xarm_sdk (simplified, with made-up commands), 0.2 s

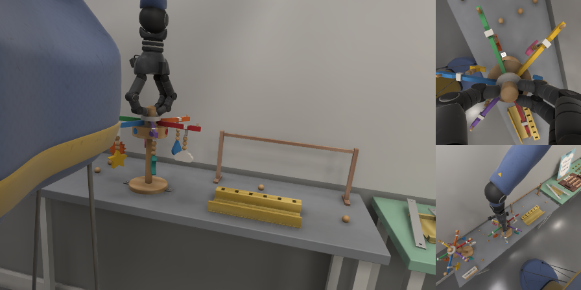R 657 5 231, 0 0 -100, 92 -40 0, 27, tips 0 -25 158, 15 25 160, -15 24 160. Base. Camera -210 -390 404, 94 20 -26, 23 -97 9
arm.set_servo_cartesian([656.9, 5.0, 230.9, -180.0, -0.3, 66.3])
arm.set_gripper_position(151)
arm.move_thumb(0.0, -25.2, 158.4)
arm.move_index(15.2, 24.7, 160.0)
arm.move_middle(-15.2, 24.3, 159.8)
base.move(0.0, 0.0, 0.0)

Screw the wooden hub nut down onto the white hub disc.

arm.set_servo_cartesian([655.8, 6.8, 230.7, -179.9, -0.3, 68.8])
arm.set_gripper_position(116)
arm.move_thumb(0.0, -22.9, 158.5)
arm.move_index(15.2, 19.8, 160.0)
arm.move_middle(-15.2, 19.4, 159.8)
base.move(0.0, -0.1, 0.0)
